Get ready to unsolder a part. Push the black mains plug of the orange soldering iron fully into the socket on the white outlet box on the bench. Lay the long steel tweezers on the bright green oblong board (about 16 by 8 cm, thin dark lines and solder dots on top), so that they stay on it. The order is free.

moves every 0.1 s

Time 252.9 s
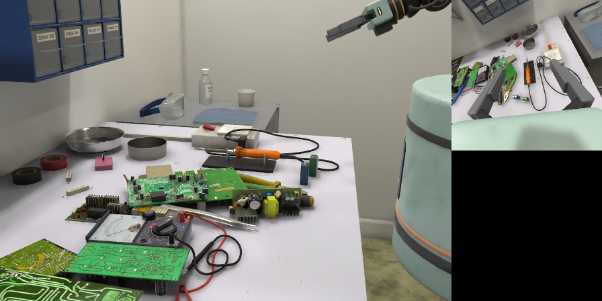C519 R557526525410543508518519597079e607416478

hold
R495505501501500499500
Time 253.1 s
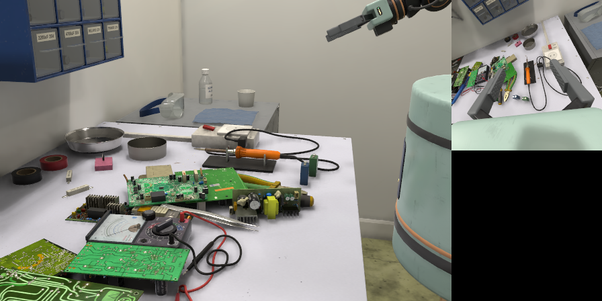C519 R557526525410543508518519597079e607416478

R487514502501500498461
R476527504502501496500
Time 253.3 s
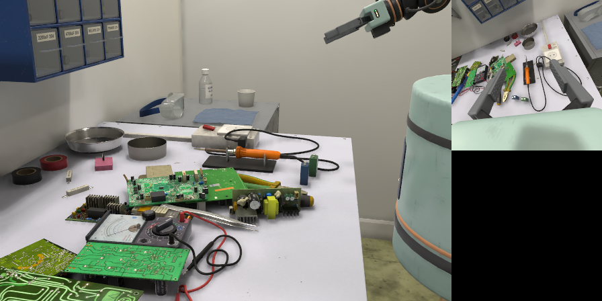C519 R555528526410544509518518597070e606417478

R466539506503501494500
R458548507504501492500
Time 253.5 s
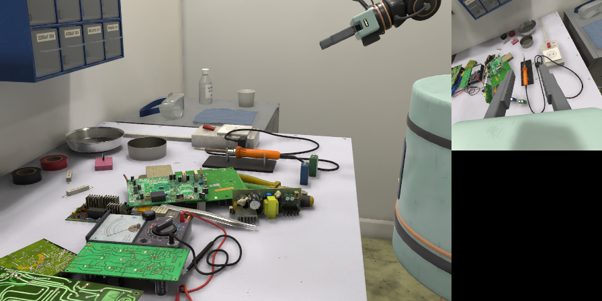C519 R551532526411545510519517597040e604419481

R453553508505501491500
R450556508505501490500
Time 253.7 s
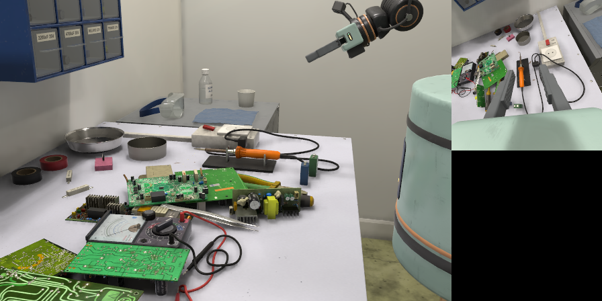C519 R542543528414550511520513597040e599424485

R449557507504501490500
R449558508504501490500
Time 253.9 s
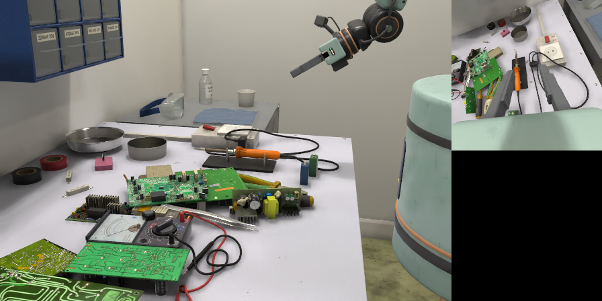C519 R536549529416553513521510597040e594429489

R449558508504501490500
R451556508504501490500
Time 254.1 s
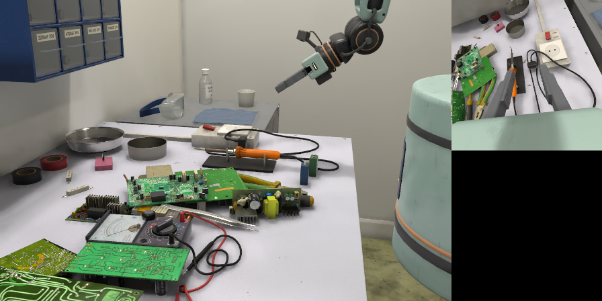C519 R526561531420558514522506597040e588435493

R454553507504501490500
R460545505503501492500
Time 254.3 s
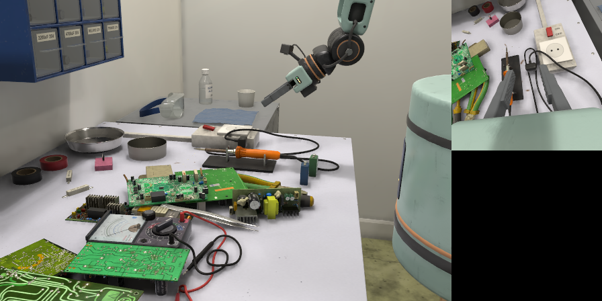C519 R520567531422561515522504597040e581441495

R468536504502501493500
R479524503
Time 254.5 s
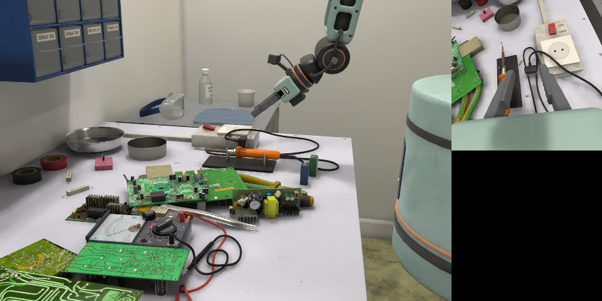C519 R514575532425565517523501597041e576446496

R489513502
R496505501501500499500
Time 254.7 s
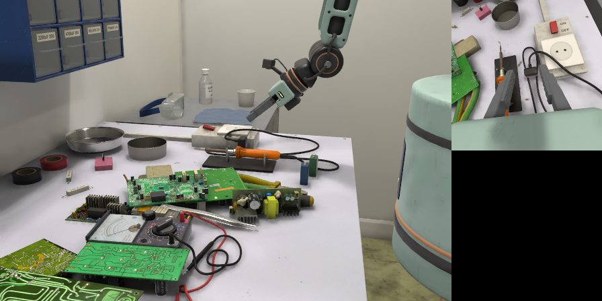C519 R512577533426565517523501597041e573448497

hold
R500500500
hold
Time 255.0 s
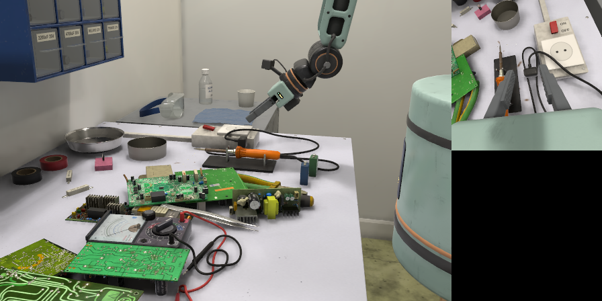C519 R512577533426565517523500597040e573449497

hold
R498505501
R493513502
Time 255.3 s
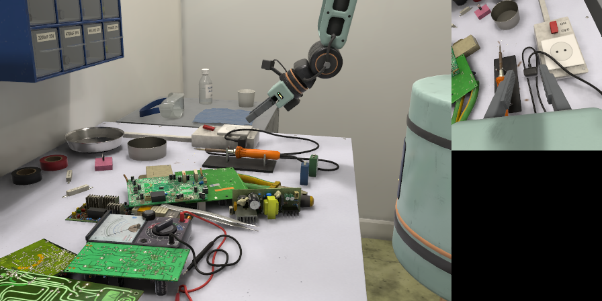C519 R512578533426565517523500597040e572449497

R489524503
R486532504
